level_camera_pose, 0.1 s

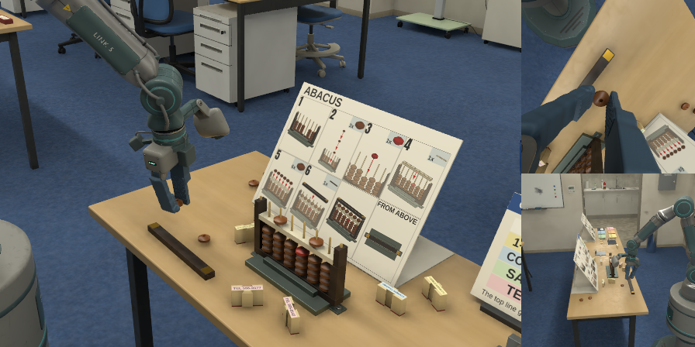R -156 614 1105, 7 99 14, 49 -16 85, 23. Base. Camera 709, 1 45 89, 100 -1 0
R461653526507599514549484585023 B500500500

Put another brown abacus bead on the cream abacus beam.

R473648520509599513555485582012
